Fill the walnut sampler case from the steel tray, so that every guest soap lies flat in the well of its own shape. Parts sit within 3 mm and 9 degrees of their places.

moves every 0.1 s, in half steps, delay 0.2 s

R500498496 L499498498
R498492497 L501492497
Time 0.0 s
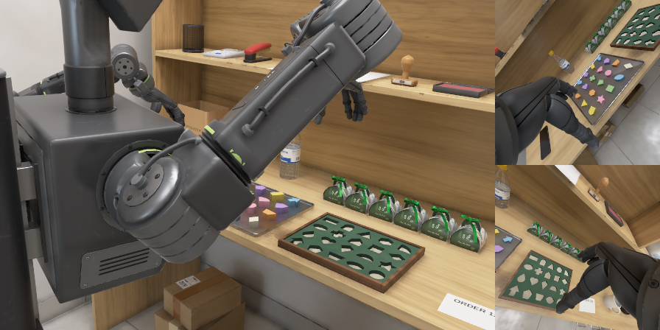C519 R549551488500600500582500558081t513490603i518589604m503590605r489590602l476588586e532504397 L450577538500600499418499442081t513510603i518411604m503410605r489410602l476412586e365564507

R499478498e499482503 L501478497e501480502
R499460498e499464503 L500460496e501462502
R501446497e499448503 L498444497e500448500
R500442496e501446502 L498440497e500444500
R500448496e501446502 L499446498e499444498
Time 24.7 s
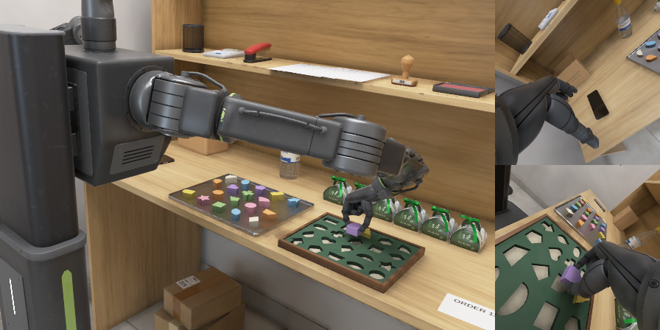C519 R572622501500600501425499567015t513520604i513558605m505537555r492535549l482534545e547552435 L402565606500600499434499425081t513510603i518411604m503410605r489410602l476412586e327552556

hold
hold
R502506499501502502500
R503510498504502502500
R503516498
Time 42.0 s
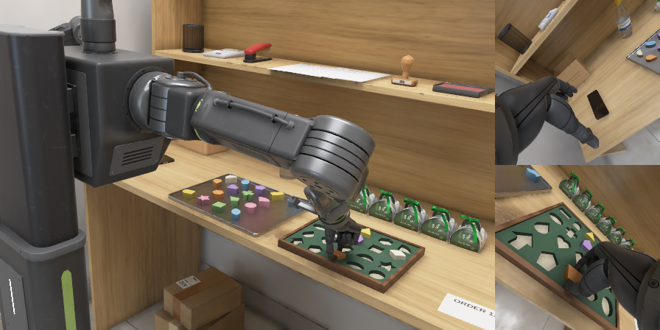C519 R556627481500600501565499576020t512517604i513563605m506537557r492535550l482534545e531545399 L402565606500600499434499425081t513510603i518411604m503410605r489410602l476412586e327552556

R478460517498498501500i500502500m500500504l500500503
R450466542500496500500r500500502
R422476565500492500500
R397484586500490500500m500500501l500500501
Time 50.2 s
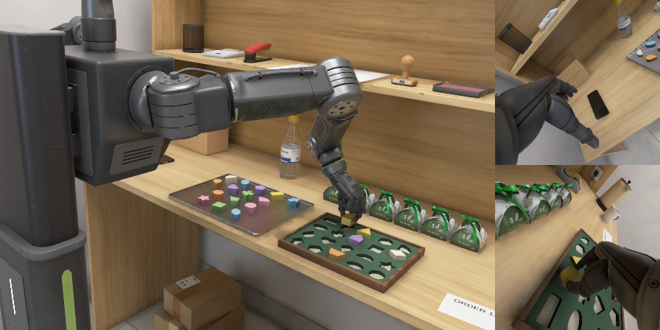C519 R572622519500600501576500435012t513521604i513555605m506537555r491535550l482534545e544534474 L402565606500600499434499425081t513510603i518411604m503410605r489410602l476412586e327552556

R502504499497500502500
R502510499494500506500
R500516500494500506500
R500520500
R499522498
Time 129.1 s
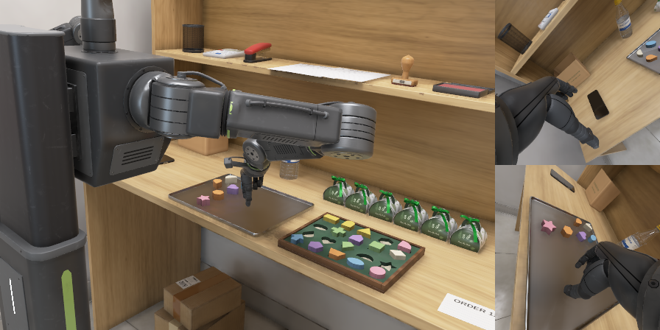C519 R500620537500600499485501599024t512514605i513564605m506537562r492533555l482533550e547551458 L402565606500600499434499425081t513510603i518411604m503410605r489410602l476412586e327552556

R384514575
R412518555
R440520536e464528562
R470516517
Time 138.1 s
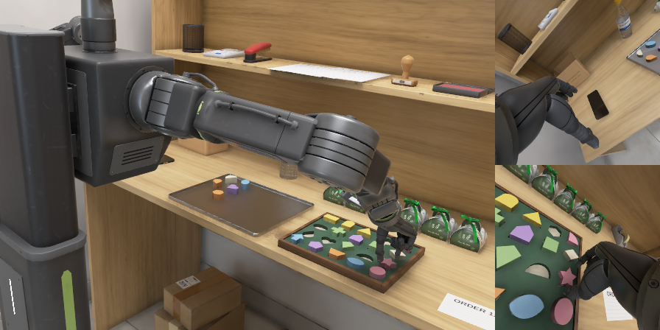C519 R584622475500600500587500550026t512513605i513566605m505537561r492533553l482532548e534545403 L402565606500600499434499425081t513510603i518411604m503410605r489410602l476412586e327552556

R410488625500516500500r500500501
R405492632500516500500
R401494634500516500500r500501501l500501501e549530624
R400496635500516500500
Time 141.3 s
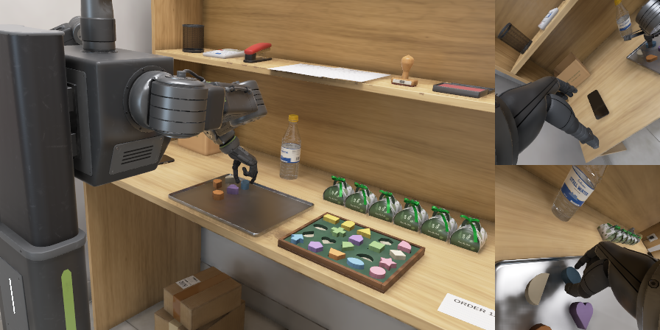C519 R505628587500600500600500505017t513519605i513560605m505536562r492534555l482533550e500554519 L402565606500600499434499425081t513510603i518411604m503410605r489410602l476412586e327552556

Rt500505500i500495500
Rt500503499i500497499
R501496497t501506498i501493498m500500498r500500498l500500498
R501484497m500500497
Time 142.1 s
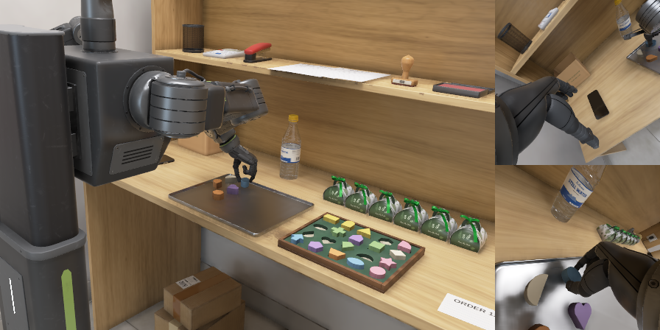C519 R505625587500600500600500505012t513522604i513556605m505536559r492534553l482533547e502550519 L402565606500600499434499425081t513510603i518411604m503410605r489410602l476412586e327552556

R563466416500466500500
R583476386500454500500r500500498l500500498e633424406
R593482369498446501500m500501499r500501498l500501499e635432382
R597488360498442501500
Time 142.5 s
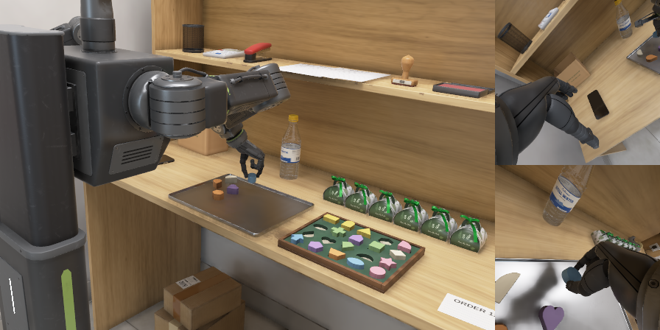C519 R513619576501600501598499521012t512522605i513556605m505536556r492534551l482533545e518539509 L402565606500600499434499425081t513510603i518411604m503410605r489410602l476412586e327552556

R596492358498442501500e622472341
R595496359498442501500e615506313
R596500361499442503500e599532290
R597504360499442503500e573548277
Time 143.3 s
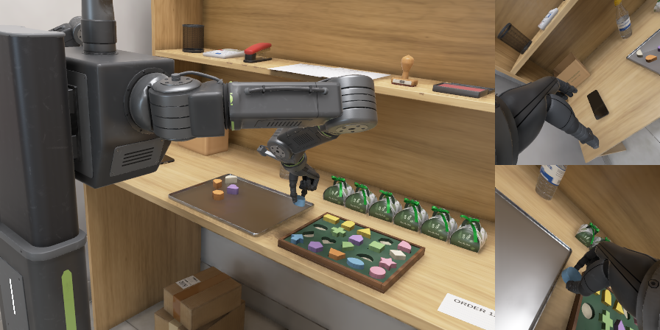C519 R545618531499600500564501577012t512522605i513556605m505537555r492535549l482534545e549540448 L402565606500600499434499425081t513510603i518411604m503410605r489410602l476412586e327552556

R545520438502474499500e488514426
R523516468
hold
hold
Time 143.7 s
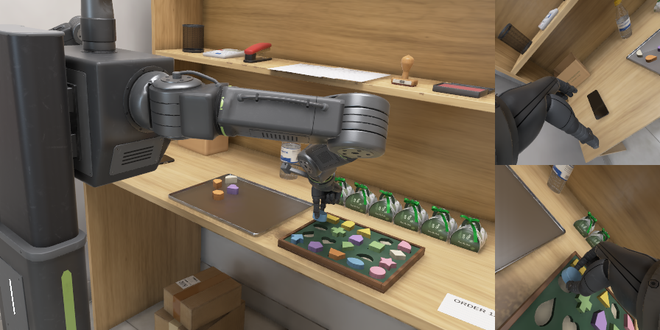C519 R554622518500600500549500587012t512522605i513556605m505537555r492535549l482534545e547542431 L402565606500600499434499425081t513510603i518411604m503410605r489410602l476412586e327552556

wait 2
R497504499498504501500
R497510499497508502500
R496516498497508502500
R496520498
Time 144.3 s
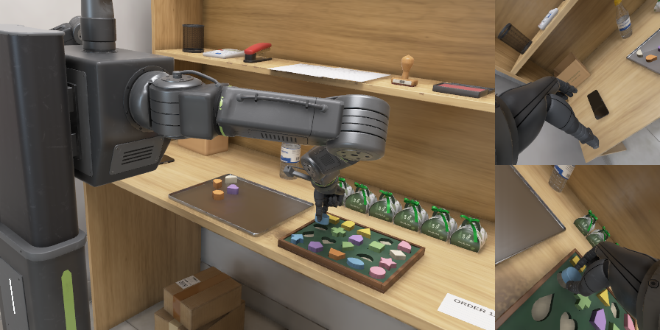C519 R554623518499600500550501587012t512522605i513556605m505537555r492535549l482534545e547543431 L402565606500600499434499425081t513510603i518411604m503410605r489410602l476412586e327552556

R499522498
R499522498
Rt502507498
hold
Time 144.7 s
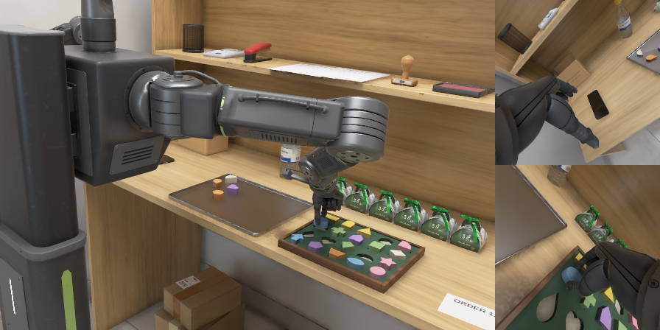C519 R554626518499600499552502585012t512522605i513556605m505537555r492535549l482534545e547545433 L402565606500600499434499425081t513510603i518411604m503410605r489410602l476412586e327552556

R499502498
hold
hold
hold
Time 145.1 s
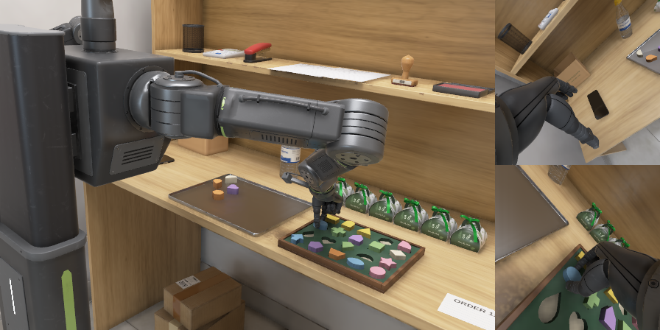C519 R553627518499600499552502585012t513522604i513556605m505537555r492535549l482534545e547545433 L402565606500600499434499425081t513510603i518411604m503410605r489410602l476412586e327552556

R499500498t500504499i500496499
Rt500501500i500500501
Rt500499500i500501500
R499500498t500498500i500501500
Rt500497500i500502499
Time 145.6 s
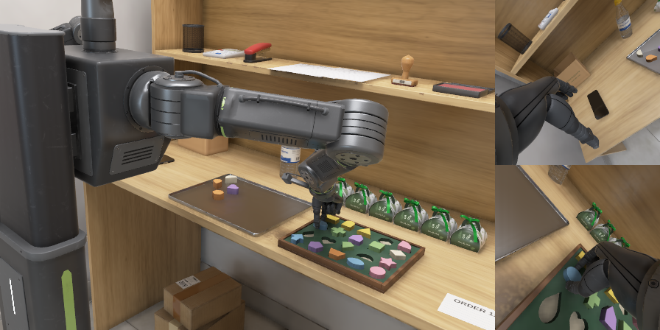C519 R553627518499600499552502585014t513521604i513558606m505537555r492535549l482534545e547545433 L402565606500600499434499425081t513510603i518411604m503410605r489410602l476412586e327552556

R499498498t500497500i500503500
R499486498502500499500t500492500i500508500m500500502r500500502l500500501
R498472501503500498500t500491500i500510500m500499504r500498503
R491462508m500500505r500498503
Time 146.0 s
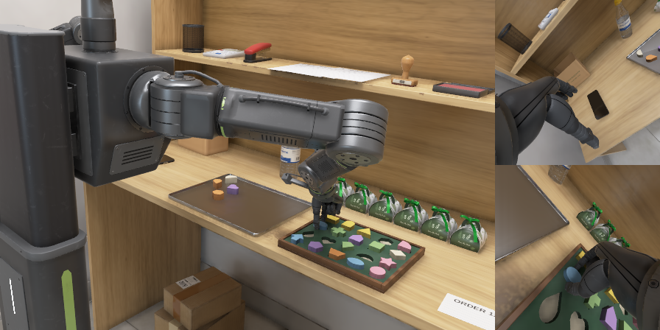C519 R553627518499600499552502585018t513518604i513560605m505537555r492535549l482534545e547545433 L402565606500600499434499425081t513510603i518411604m503410605r489410602l476412586e327552556

R479460519502498499500m500500504r500499503l501498503
R455464542500494500500i500501500m500500503
R428472568500490500500e511490568
R405482593500488500500r500500501l500500501e510498602
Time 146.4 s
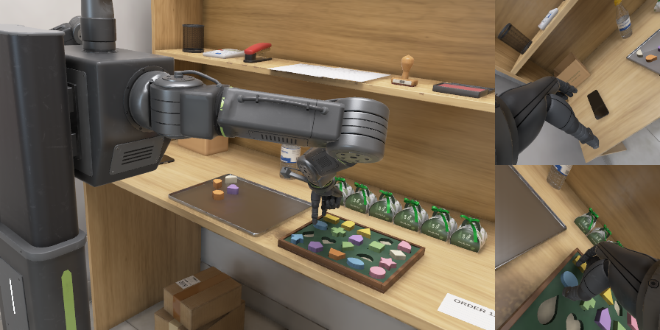C519 R552622520500600500552500586031t513510604i513569605m505537561r492533553l482533547e547543434 L402565606500600499434499425081t513510603i518411604m503410605r489410602l476412586e327552556

R392488605500486500500l500500501e505502626
R384494612500486500500r500501501l500500501e496508635
R382496613500484500500l500500501e486510641
R382498613502484499500e476510640
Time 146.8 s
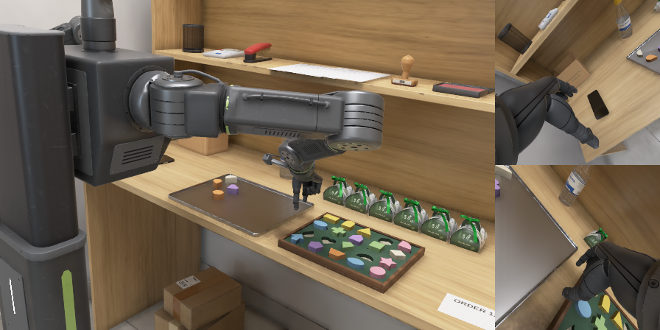C519 R535619537500600499545501589031t513509604i513569605m505537562r492533555l482532549e548543452 L402565606500600499434499425081t513510603i518411604m503410605r489410602l476412586e327552556

R382502613502484499500e465516637
R381506611503486501500e452518638
R383510610501486502500e442520632
R389512604503486501500e434524623
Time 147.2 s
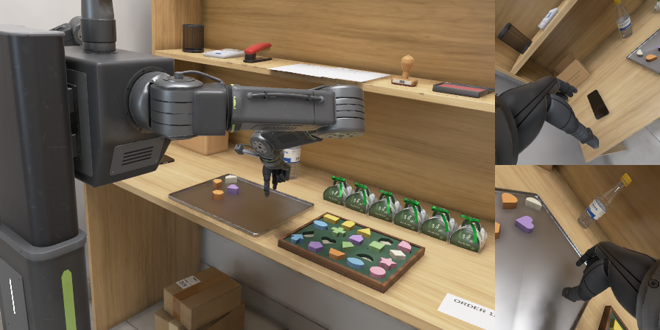C519 R515619557500600499537501593031t513509604i513569605m505537562r492534555l482532550e544545475 L402565606500600499434499425081t513510603i518411604m503410605r489410602l476412586e327552556

R400516596502486499500e430528608
R422520574502490499500e443524578
R449524547
R474518524503496501500
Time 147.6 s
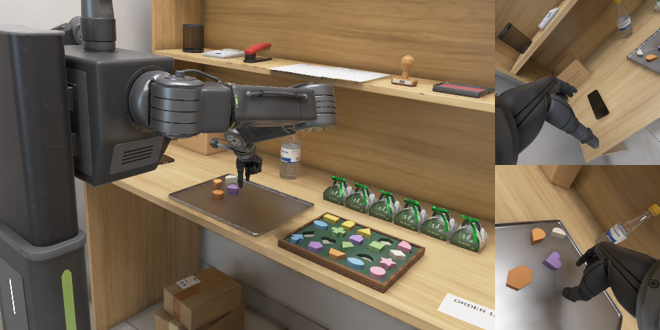C519 R498622573500600499530501596031t513509604i513569605m505537562r492534555l482532550e533549494 L402565606500600499434499425081t513510603i518411604m503410605r489410602l476412586e327552556

R491510508503498501500
R498502501
hold
hold
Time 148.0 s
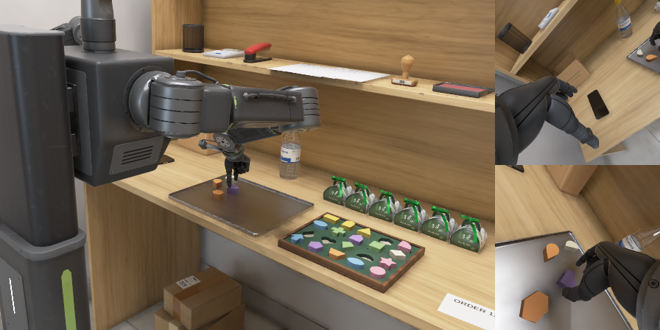C519 R495624577500600500528500596031t513509604i513569605m505537562r492534555l482532550e530551497 L402565606500600499434499425081t513510603i518411604m503410605r489410602l476412586e327552556

hold
hold
R502498496
R504498495
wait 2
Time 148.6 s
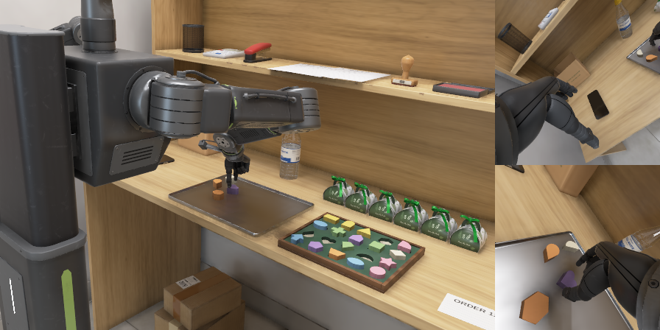C519 R495624577500600500528500596031t513509604i513569605m505537562r492534555l482532550e530551497 L402565606500600499434499425081t513510603i518411604m503410605r489410602l476412586e327552556

hold
hold
R499512498t500505500i500495500
R499524498
R499526498t500505500i500495500
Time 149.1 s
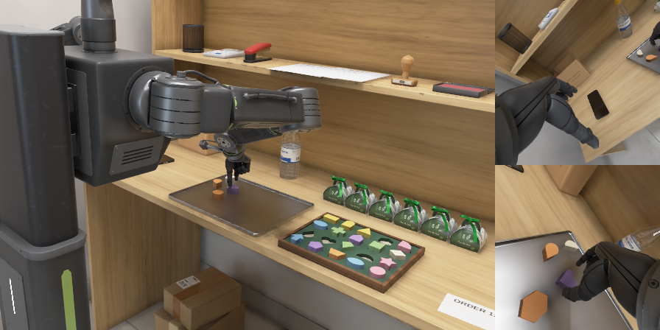C519 R496624576500600500528500596031t513510604i513569605m505537562r492534555l482532550e530551497 L402565606500600499434499425081t513510603i518411604m503410605r489410602l476412586e327552556

R501518497t500504500i500495500
R501510497t500504500i500495500
Rt500504500i500495500
Rt500504500i500495500
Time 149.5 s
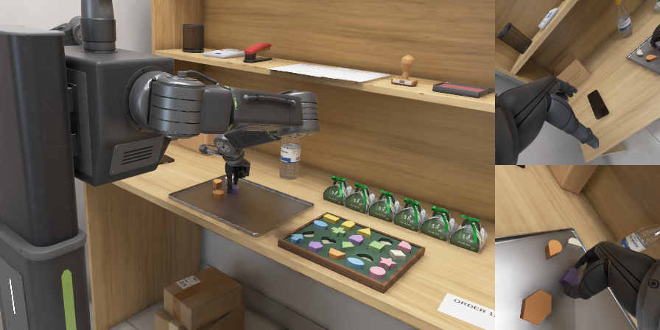C519 R495628577500600500528500596021t513516604i513562605m505537562r492534555l482532550e530554497 L402565606500600499434499425081t513510603i518411604m503410605r489410602l476412586e327552556

Rt500499500i500497500
Rt499504499i500495499
R501496497t500507499i501493498m500500497r500500498l500501498
R501482497
R502468495t501508499i501493499r500500497
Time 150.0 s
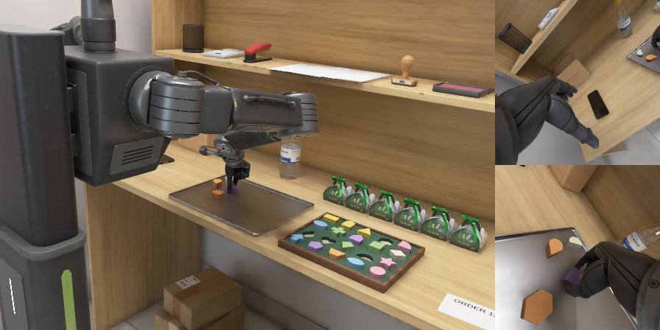C519 R495629577500600500528500596017t513517604i513558605m505537561r492534555l482533549e530554497 L402565606500600499434499425081t513510603i518411604m503410605r489410602l476412586e327552556

R507456489500498500500m500500497l500500498
R517454474500496500500r500500498e524462477
R539458448500492500500m500500497r500500498l500500498e541462451
R564468418500488500500e559458418
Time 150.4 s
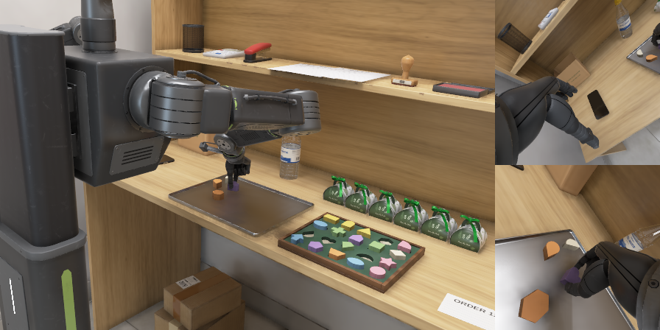C519 R496623575500600500527500596017t513518605i513559606m505537557r492534552l482533546e532551495 L402565606500600499434499425081t513510603i518411604m503410605r489410602l476412586e327552556

R584478393498484501500
R597484378498482501500r499501499l500501499
R602490371498480501500
R602492368500480500500e545468348 Le501496502
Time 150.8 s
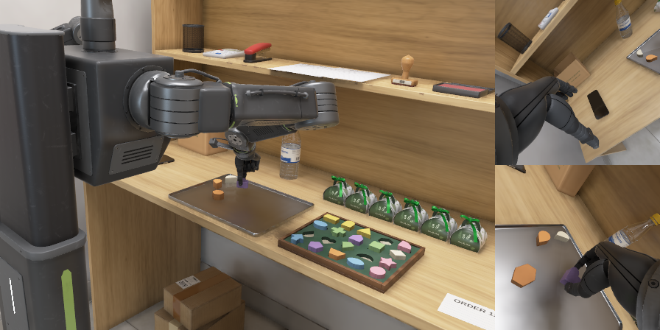C519 R508619560500600500520500598017t513518605i513559606m505537555r492534550l482534545e542544479 L402565606500600499434499425081t513510603i518411604m503410605r489410602l476412586e327552556

R602496368498480501500e531462349
R602498368498480501500e518468349
R602500368498480501500e505492339
R602502368500480500500e492512339
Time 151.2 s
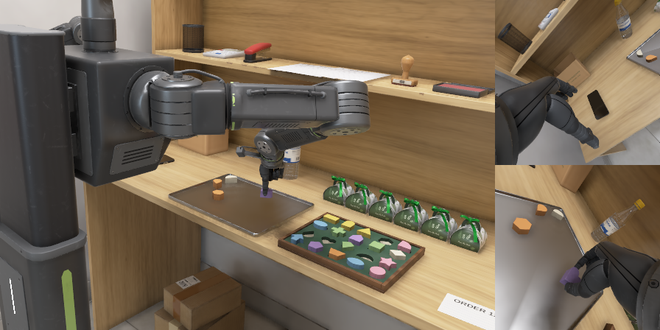C519 R525618539500600500508500600017t513518605i513559606m505537555r491535550l482534545e548539454 L402565606500600499434500425081t513510603i518411604m503410605r489410602l476412586e327552556

R602506368500480500500e481520345
R603508370500480500500e470520363
R598510378500480500500
R590512387500482500500
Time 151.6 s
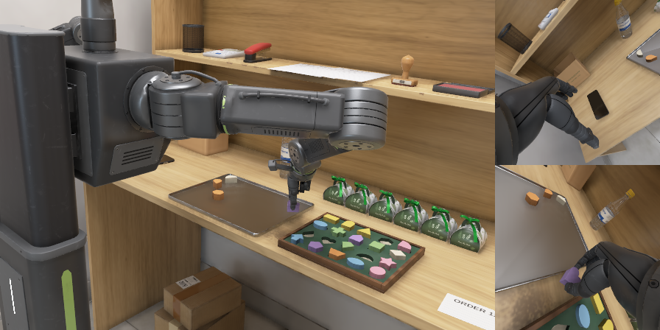C519 R539618521500600500498500600017t513518605i513559606m505537555r491535550l482534545e546542428 L402565606500600499434499425081t513510603i518411604m503410605r489410602l476412586e327552556

R568516413500486500500
R547518441
R523516468
hold
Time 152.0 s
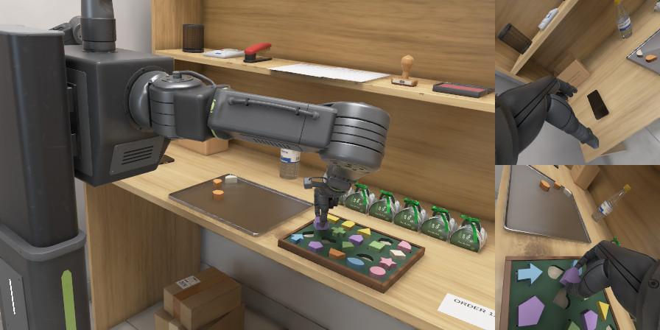C519 R553620503500600501489499599017t513518605i513559606m505537555r491535550l482534545e541544416 L402565606500600499434499425081t513510603i518411604m503410605r489410602l476412586e327552556

hold
hold
hold
hold
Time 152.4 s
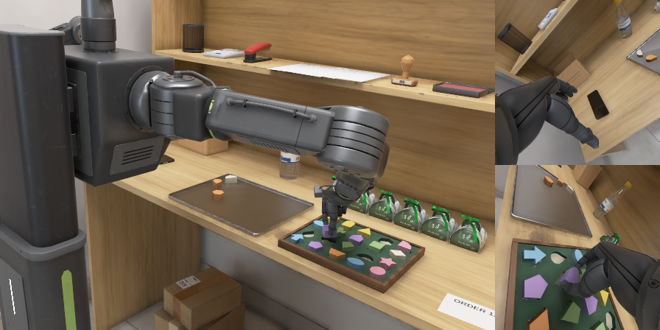C519 R555622501500600500488500599017t513518605i513559606m505537555r491535550l482534545e541544415 L402565606500600499434499425081t513510603i518411604m503410605r489410602l476412586e327552556

hold
R498500501
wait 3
R499504498
R499508498500504500500
R501516497
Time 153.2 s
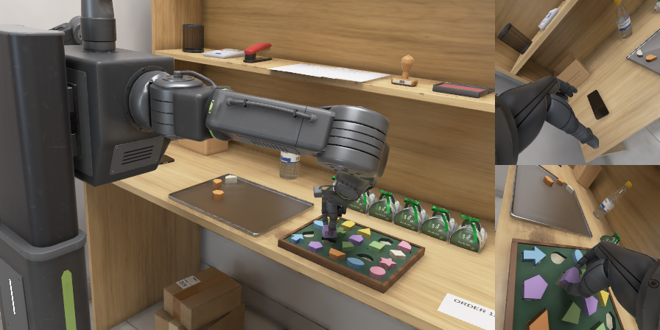C519 R555622501500600500488500599017t513518605i513559606m505537555r491535550l482534545e541544415 L402565606500600499434499425081t513510603i518411604m503410605r489410602l476412586e327552556

R501518497
R499522498t502507498i500493498r500501499
R499520498499500498500
R499516498
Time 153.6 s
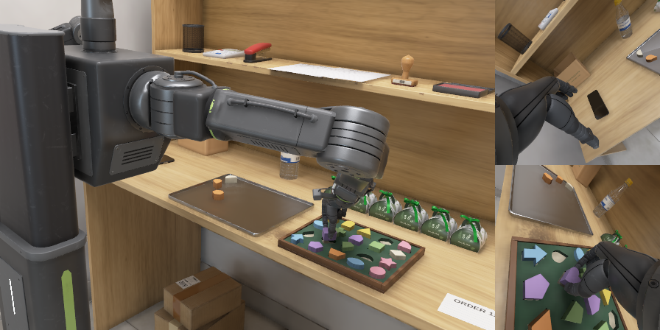C519 R555625501500600500490500599017t513518605i513559606m505537555r491535550l482534545e542545416 L402565606500600499434499425081t513510603i518411604m503410605r489410602l476412586e327552556

hold
hold
hold
hold
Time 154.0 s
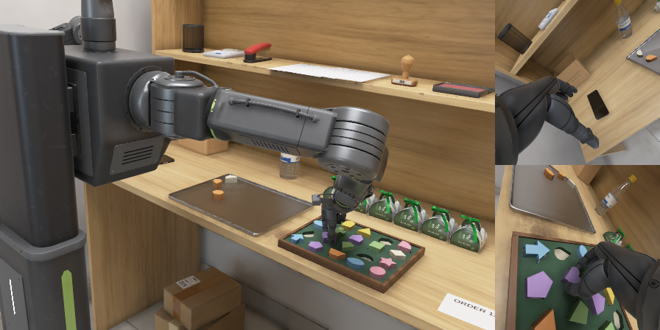C519 R555627501501600499490501599017t514518604i512559605m505537555r491536549l482534545e542545417 L402565606500600499434499425081t513510603i518411604m503410605r489410602l476412586e327552556

R499500498t500503500i501496500
Rt500499500i500499500
Ri500501500
Rt500499500i500502500
Rt500498500i500502500
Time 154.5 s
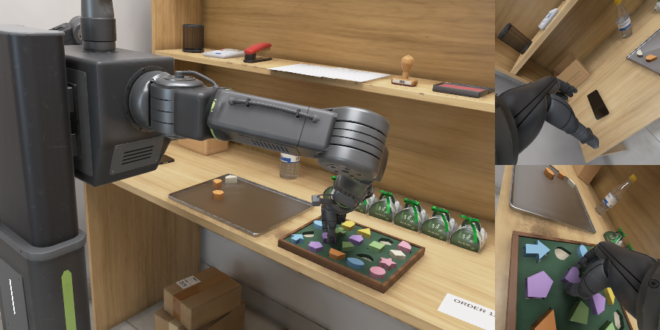C519 R555628501501600499490501599018t514517604i512559606m505537555r491536549l482534545e542545417 L402565606500600499434499425081t513510603i518411604m503410605r489410602l476412586e327552556

Rt500497500i500503500
R500486500501500502500t500493500i500508500m500500503r500499502l500500501
R498472501t499495500i500507500m500500505r500498503
R491462508m500500505r500499502l501498503
